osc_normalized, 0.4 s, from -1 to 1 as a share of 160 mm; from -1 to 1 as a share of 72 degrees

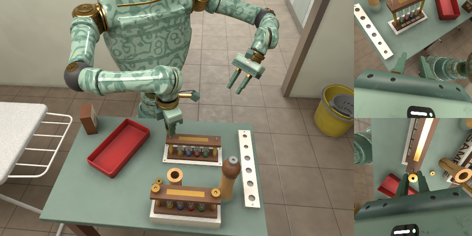R 533 -119 168, 1 0 -100, 100 0 1, 23. L 461 182 173, 16 -62 -77, -97 -26 0, 33. Base. Camera 1024 -295 808, -61 25 -75, 41 91 -3

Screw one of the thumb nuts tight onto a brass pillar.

[-0.004, -0.001, -0.047, 0.000, 0.000, 0.000, 0.63, 0.000, 0.000, 0.000, 0.000, 0.000, 0.000, 0.40, 0.000, 0.000, 0.000]
